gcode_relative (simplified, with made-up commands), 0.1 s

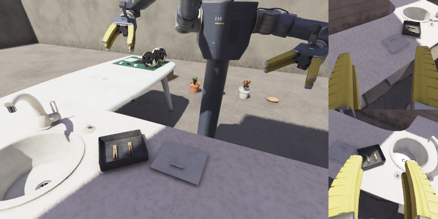R 474 -518 362, 82 -7 -56, -5 -100 5, 80. L 613 88 306, 54 -74 -41, -78 -62 11, 110. Camera 1198 -276 498, -86 -6 -50, -7 100 1

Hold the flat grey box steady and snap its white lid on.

T1 G91 G1 X12.5 Y8.1 Z-19.2 A0.1 B1.2 C1.2 S39.7
